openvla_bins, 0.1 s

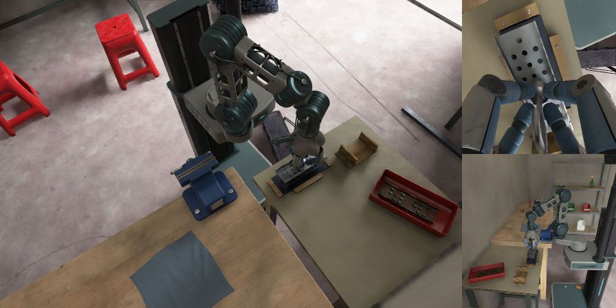R 240 15 1023, 10 52 85, 56 -73 38, 21, tips 0 -20 157, 20 0 157, 0 20 157, -20 0 157. Base. Camera 1874, -10 -52 -85

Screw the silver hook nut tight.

128 128 128 124 106 93 20 128 128 128 128 128 128 128 128 128 128 128 128 128 128 128
